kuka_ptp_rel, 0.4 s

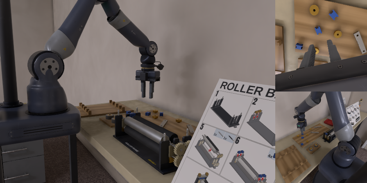R joints -3 41 86 0 53 -23, 523 26 114, -1 0 -100, 45 -89 0, 31. Torso joints 496. Base. Camera -94 -979 337, 48 86 -17, 87 -49 0

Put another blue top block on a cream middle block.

PTP_REL {A1 -1.24, A2 5.39, A3 -1.39, A4 -0.47, A5 -3.94, A6 -1.50}
